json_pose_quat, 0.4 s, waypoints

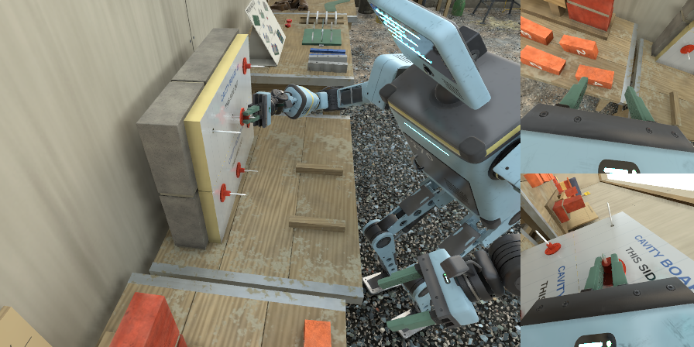R 583 -338 299, 75 62 22, -10 -22 97, 15. L 555 348 288, 72 -34 -61, -42 -91 1, 68. Base. Camera 863 558 862, -25 -72 -65, -93 36 -4
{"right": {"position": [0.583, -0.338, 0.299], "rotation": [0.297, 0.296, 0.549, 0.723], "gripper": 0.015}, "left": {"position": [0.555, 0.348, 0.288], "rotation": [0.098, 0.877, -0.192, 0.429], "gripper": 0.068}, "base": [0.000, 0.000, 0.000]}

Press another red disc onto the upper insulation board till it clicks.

{"right": {"position": [0.583, -0.339, 0.300], "rotation": [0.299, 0.297, 0.549, 0.722], "gripper": 0.028}}
